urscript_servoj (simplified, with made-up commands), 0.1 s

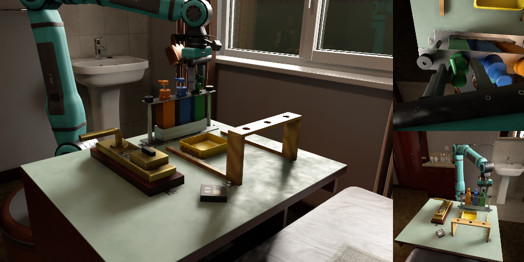R joints -33 -12 113 0 79 -161, 453 255 163, 0 0 -100, 25 -97 0, 43. Camera 1263 -513 386, -68 65 -33, 69 73 1
servoj([-0.5738, -0.2111, 1.9796, 0.0044, 1.3717, -2.8177])
rq_move(156)

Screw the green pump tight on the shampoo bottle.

servoj([-0.5750, -0.2115, 1.9822, 0.0045, 1.3708, -2.8166])
rq_move(248)
